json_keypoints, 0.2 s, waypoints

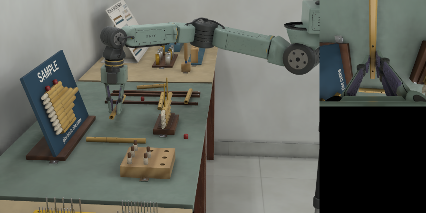R 859 123 875, 3 1 -100, -100 -3 -3, 15. Base. Camera 453 1819 1460, 14 -94 -32, -99 -14 -2
{"arm": {"points": [855.0, 122.4, 995.3, 876.5, 123.6, 876.0, 841.3, 122.5, 874.8]}, "base": [0.0, 0.0, 0.000]}

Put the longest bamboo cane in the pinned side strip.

{"arm": {"points": [827.0, 144.1, 1038.5, 857.1, 148.1, 922.0, 837.7, 144.4, 918.6]}}
